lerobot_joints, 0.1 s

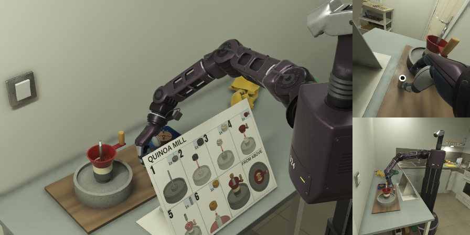R joints 52 78 -96 64 165 -46 -72, 387 -440 92, -13 40 -91, 95 31 0, 21, tips 13 16 105, 13 62 106, 5 37 63, -8 34 55, -18 33 50. Torso joints 827. Base. Camera 577 884 1175, -16 -81 -57, -98 19 1
{"j1.pos": 52.2, "j2.pos": 77.7, "j3.pos": -96.0, "j4.pos": 63.8, "j5.pos": 164.7, "j6.pos": -46.3, "j7.pos": -71.5, "grip.pos": 26, "thumb_x.pos": 12.6, "thumb_y.pos": 16.2, "thumb_z.pos": 104.7, "index_x.pos": 12.5, "index_y.pos": 62.2, "index_z.pos": 105.6, "middle_x.pos": 5.0, "middle_y.pos": 36.6, "middle_z.pos": 62.7, "ring_x.pos": -8.2, "ring_y.pos": 33.7, "ring_z.pos": 55.5, "little_x.pos": -18.0, "little_y.pos": 33.0, "little_z.pos": 50.1, "t1.pos": 827.2, "forward.pos": 0.0, "left.pos": 0.0, "turn_left.pos": 0.0}

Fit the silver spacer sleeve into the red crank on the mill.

{"j1.pos": 43.7, "j2.pos": 75.6, "j3.pos": -88.9, "j4.pos": 63.1, "j5.pos": 165.0, "j6.pos": -44.3, "j7.pos": -73.6, "grip.pos": 26, "thumb_x.pos": 11.9, "thumb_y.pos": 16.3, "thumb_z.pos": 105.0, "index_x.pos": 12.3, "index_y.pos": 62.4, "index_z.pos": 105.6, "middle_x.pos": 5.0, "middle_y.pos": 36.6, "middle_z.pos": 62.8, "ring_x.pos": -8.3, "ring_y.pos": 33.7, "ring_z.pos": 55.8, "little_x.pos": -17.9, "little_y.pos": 33.0, "little_z.pos": 50.3, "t1.pos": 827.3, "forward.pos": -0.1, "left.pos": 0.1, "turn_left.pos": 0.0}
